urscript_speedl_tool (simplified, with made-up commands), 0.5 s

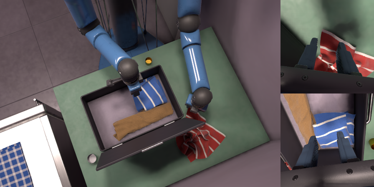R -25 1151 284, 9 99 -12, -38 14 91, 40. L 263 1266 225, 3 100 -1, 93 -3 -38, 40. Base. Camera 1339, 0 97 22, 100 0 0

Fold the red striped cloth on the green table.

right: speedl(in_tool([0.000, 0.000, 0.000, 0.00, 0.00, 0.00]), a=5)
right: rq_move(148)
left: speedl(in_tool([-0.006, -0.001, 0.021, 0.00, 0.00, 0.05]), a=5)
left: rq_move(147)
set_base([0.000, 0.000, 0.000])
